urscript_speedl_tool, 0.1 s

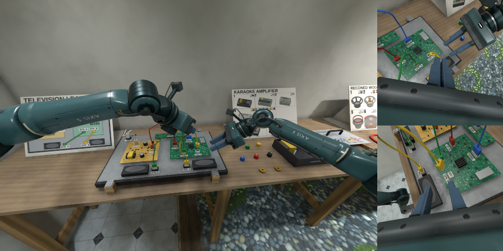R 103 337 412, -75 65 11, 15 1 99, 33. L 9 235 372, 50 70 50, 71 -1 -70, 2. Base. Camera 461, 0 51 86, 100 0 0

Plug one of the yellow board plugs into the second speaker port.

speedl(in_tool([0.000, 0.000, 0.000, 0.00, 0.00, 0.00]), a=5) # right
rq_move(179) # right
speedl(in_tool([-0.005, 0.007, -0.005, 0.00, 0.00, 0.00]), a=5) # left
rq_move(255) # left
set_base([0.000, 0.000, 0.00])
